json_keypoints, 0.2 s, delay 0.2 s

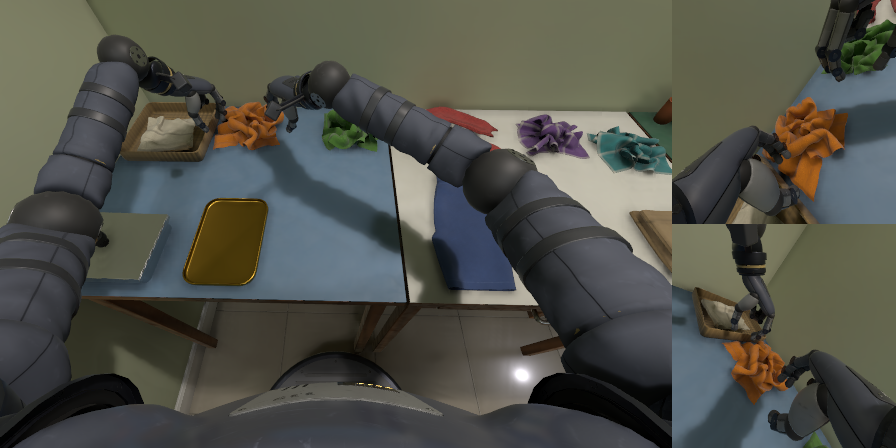R 684 128 102, 25 22 -94, 72 61 33, 40, tips 15 19 124, 23 74 125, 6 74 125, -10 40 66, -21 39 60. L 718 314 71, 1 -1 -100, -89 45 -1, 38, tips 15 -20 124, 24 -73 125, 6 -73 125, -10 -40 66, -22 -39 59. Base. Head 0 57. Camera 120 0 516, 54 0 -84, 0 -100 0
{"right": {"points": [654.4, 101.8, 215.1, 662.6, 109.4, 91.9, 706.0, 146.2, 111.8], "thumb": [14.8, 18.9, 124.1], "index": [23.4, 73.9, 124.9], "middle": [6.2, 74.5, 125.3], "ring": [-10.4, 40.5, 66.1], "little": [-21.4, 38.9, 59.7]}, "left": {"points": [716.2, 314.9, 191.2, 691.7, 327.0, 70.8, 743.4, 300.8, 71.6], "thumb": [15.0, -20.1, 124.1], "index": [23.8, -72.8, 125.5], "middle": [6.3, -73.3, 124.8], "ring": [-10.0, -40.0, 66.0], "little": [-21.6, -39.2, 59.4]}, "base": [0.0, 0.0, 0.000], "head": [-0.001, 1.000]}

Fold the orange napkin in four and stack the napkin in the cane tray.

{"right": {"points": [689.0, 141.4, 180.1, 701.4, 152.1, 57.4, 744.6, 188.0, 79.9], "thumb": [14.7, 18.3, 124.4], "middle": [6.2, 74.6, 125.3], "ring": [-10.4, 40.5, 66.2], "little": [-20.9, 38.9, 59.1]}, "left": {"points": [718.5, 310.5, 167.7, 693.1, 324.1, 47.6, 744.6, 296.9, 47.7], "thumb": [15.1, -19.9, 124.1], "index": [23.8, -73.0, 125.5], "middle": [6.4, -73.5, 124.8], "ring": [-10.0, -40.0, 65.9], "little": [-21.1, -38.5, 59.4]}, "base": [-0.2, 0.0, 0.000]}
